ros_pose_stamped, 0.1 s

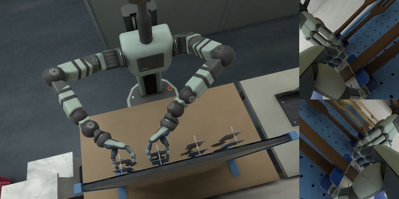R 633 -215 304, 99 6 -15, -6 100 -2, 48, tips 13 9 104, 18 73 104, 3 66 105, -10 69 102. L 634 -77 303, 98 -7 -18, 7 100 -1, 49, tips 13 -9 104, 18 -73 105, 4 -66 105, -10 -69 101. Base. Camera 722 -81 1044, -42 3 -91, 22 97 -7
right_pose: {position: {x: 0.6325, y: -0.2153, z: 0.3035}, orientation: {x: -0.030, y: 0.758, z: 0.015, w: 0.651}}
right_gripper: {position: 0.0480}
right_thumb: {thumb_x: 0.0127, thumb_y: 0.0090, thumb_z: 0.1038}
right_index: {index_x: 0.0183, index_y: 0.0729, index_z: 0.1044}
right_middle: {middle_x: 0.0030, middle_y: 0.0664, middle_z: 0.1048}
right_ring: {ring_x: -0.0103, ring_y: 0.0689, ring_z: 0.1019}
left_pose: {position: {x: 0.6340, y: -0.0769, z: 0.3033}, orientation: {x: 0.027, y: 0.769, z: -0.025, w: 0.638}}
left_gripper: {position: 0.0486}
left_thumb: {thumb_x: 0.0126, thumb_y: -0.0085, thumb_z: 0.1041}
left_index: {index_x: 0.0179, index_y: -0.0733, index_z: 0.1050}
left_middle: {middle_x: 0.0038, middle_y: -0.0662, middle_z: 0.1048}
left_ring: {ring_x: -0.0101, ring_y: -0.0688, ring_z: 0.1013}
base: {forward: 0.0000, left: 0.0000, turn_left: 0.000}

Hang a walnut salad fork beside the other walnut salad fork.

right_pose: {position: {x: 0.6323, y: -0.2153, z: 0.3039}, orientation: {x: -0.030, y: 0.758, z: 0.015, w: 0.652}}
right_gripper: {position: 0.0490}
right_thumb: {thumb_x: 0.0127, thumb_y: 0.0086, thumb_z: 0.1038}
right_index: {index_x: 0.0183, index_y: 0.0749, index_z: 0.1045}
right_middle: {middle_x: 0.0030, middle_y: 0.0684, middle_z: 0.1048}
right_ring: {ring_x: -0.0103, ring_y: 0.0709, ring_z: 0.1019}
left_pose: {position: {x: 0.6339, y: -0.0768, z: 0.3036}, orientation: {x: 0.026, y: 0.769, z: -0.026, w: 0.638}}
left_gripper: {position: 0.0501}
left_thumb: {thumb_x: 0.0121, thumb_y: -0.0076, thumb_z: 0.1041}
left_index: {index_x: 0.0179, index_y: -0.0747, index_z: 0.1050}
left_middle: {middle_x: 0.0038, middle_y: -0.0682, middle_z: 0.1048}
left_ring: {ring_x: -0.0101, ring_y: -0.0708, ring_z: 0.1013}
base: {forward: -0.0001, left: 0.0000, turn_left: 0.000}
